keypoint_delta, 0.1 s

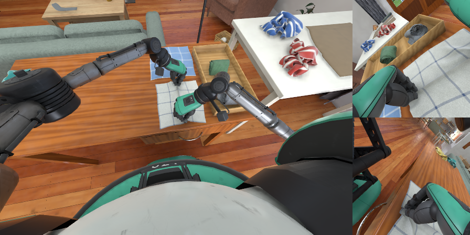R 41 471 215, 0 100 0, -98 0 -18, 0, tips 15 39 125, 22 51 126, 4 52 126, -13 47 122, -28 49 109. L 19 473 413, 0 100 -1, -98 0 -17, 0, tips 15 -38 125, 22 -50 126, 3 -47 125, -12 -47 122, -28 -49 109. Base. Head -10 58. Camera 1272, 2 91 42, 100 -2 0

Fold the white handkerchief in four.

R500484499500500500500500500t503535482i496481491m501490495r500500500l500500500 L499484501500499500500499500t504464482i497519491m502509495l500500500 B500500500
